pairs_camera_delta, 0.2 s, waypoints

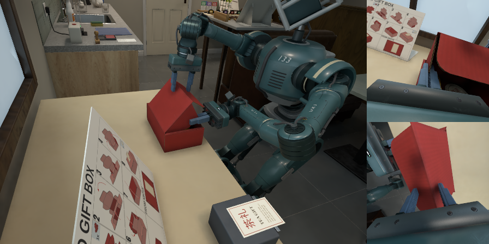R -9 -128 841, -15 85 50, -93 5 -37, 51. L 31 -5 789, -90 25 -35, -43 -56 71, 2. Base. Camera 1334, 8 -83 -54

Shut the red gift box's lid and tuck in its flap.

R: position x=-6 y=+13 z=+6 rotation rx=+0.1 ry=+0.1 rz=+0.1 grip=-1 | L: position x=+0 y=-2 z=+0 rotation rx=+0.6 ry=+0.5 rz=+0.3 grip=-2 | base forward=+0 left=+0 turn_left=+0.0
